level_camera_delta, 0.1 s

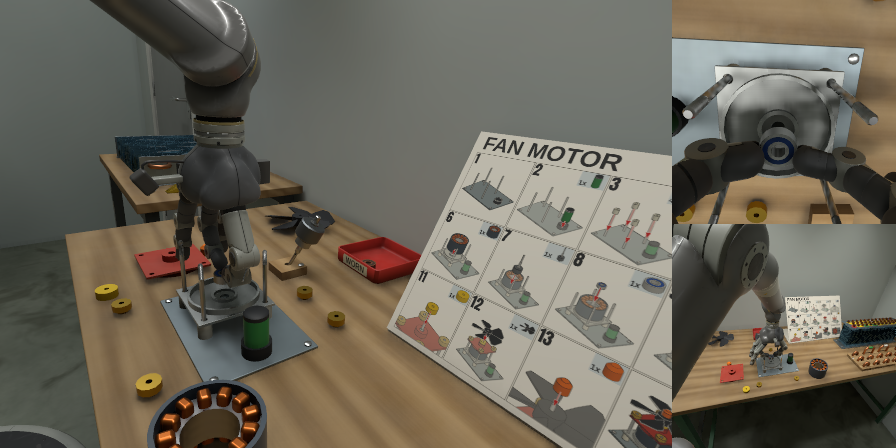R -141 246 481, -2 100 3, -59 -3 81, 19, tips 0 -26 159, 30 95 176, 0 16 161, -30 95 176. Camera 1111, 2 33 94, 100 -5 0

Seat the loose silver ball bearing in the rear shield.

R500505500500500500485t500505498m500493496r500500500
